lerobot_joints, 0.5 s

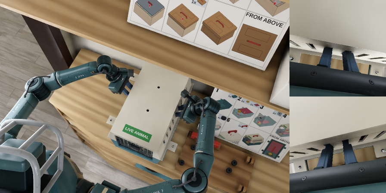R joints 104 54 -112 68 -46 78 -83, 540 -319 1056, 1 54 -84, 100 -2 0, 22. L joints 78 8 -67 67 -90 76 -36, 540 -90 1054, -1 -55 -83, -100 1 0, 22. Torso joints 445. Base. Camera 58 -372 2248, 37 17 -91, 41 -91 0
{"right_j1.pos": 104.0, "right_j2.pos": 54.4, "right_j3.pos": -111.6, "right_j4.pos": 67.9, "right_j5.pos": -46.1, "right_j6.pos": 78.1, "right_j7.pos": -82.7, "right_grip.pos": 20, "left_j1.pos": 77.9, "left_j2.pos": 7.5, "left_j3.pos": -67.4, "left_j4.pos": 66.5, "left_j5.pos": -90.1, "left_j6.pos": 76.5, "left_j7.pos": -36.4, "left_grip.pos": 20, "t1.pos": 444.7, "forward.pos": 0.0, "left.pos": 0.0, "turn_left.pos": 0.0}

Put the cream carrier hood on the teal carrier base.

{"right_j1.pos": 104.7, "right_j2.pos": 55.0, "right_j3.pos": -111.8, "right_j4.pos": 69.9, "right_j5.pos": -46.8, "right_j6.pos": 77.5, "right_j7.pos": -80.8, "right_grip.pos": 8, "left_j1.pos": 77.7, "left_j2.pos": 8.5, "left_j3.pos": -67.3, "left_j4.pos": 68.3, "left_j5.pos": -90.2, "left_j6.pos": 76.6, "left_j7.pos": -35.7, "left_grip.pos": 8, "t1.pos": 444.7, "forward.pos": -0.1, "left.pos": -0.1, "turn_left.pos": 0.0}
